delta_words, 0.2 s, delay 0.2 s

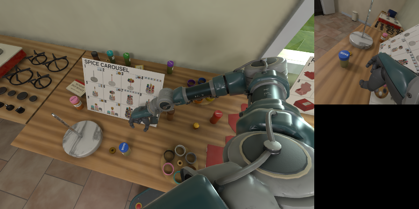R -88 649 280, -10 95 -29, -96 -1 28, 29, tips 15 16 124, 15 78 125, 6 44 74, -10 40 66, -22 39 60. Base. Head -29 57. Camera 743, 0 84 54, 100 0 0

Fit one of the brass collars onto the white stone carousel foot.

R left 30 down 10 near 4 tipnear 1 ccw 3 tipleft 1 open 1t500500500i500500500m500500500r500500501l500500500 B500500500
